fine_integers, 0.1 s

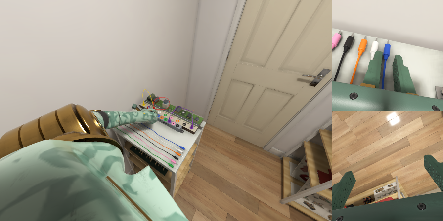R 294 -398 420, 0 0 -100, 0 100 0, 110. L 296 677 33, -23 85 -48, 97 26 -1, 18. Base. Head 50 42. Camera 95 64 621, 48 57 -67, 77 -64 0
29377,-39827,42048,-10,-31399,-11,11000,29596,67703,3292,-13253,-17142,-7734,1841,0,0,0,8750,7320

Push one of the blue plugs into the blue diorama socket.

29376,-39822,42046,-9,-31398,-15,11000,29364,68962,2957,-13232,-17172,-7750,1841,8,-1,0,8744,7322
